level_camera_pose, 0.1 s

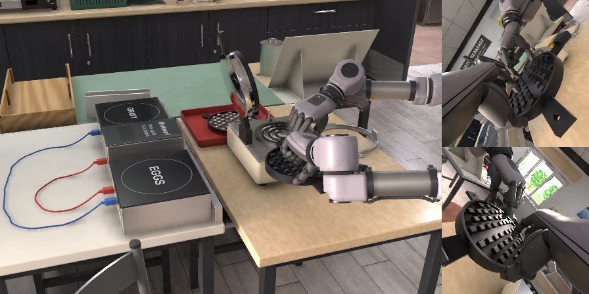R 204 577 1152, -35 93 -12, -68 -34 -65, 46, tips 14 2 124, 24 82 126, 5 43 75, -11 40 66, -27 37 60. L 175 578 1036, -31 87 38, 3 41 -91, 33, tips 13 -11 124, 23 -74 126, 5 -44 74, -11 -40 66, -27 -37 59. Base. Camera 747, 0 45 89, 100 0 0
R551644538465593488432466435046t500500500i500500500m500500500r500500500l500500500 L544645509469587538503541409033t500500500i500500500m500500500r500500500l500500500 B500500500

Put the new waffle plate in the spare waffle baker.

R550643536465593487431465436031t513540494r500499500l500500501 L544644511469586540504543410018t511462490i500500499r500500501 B500498501
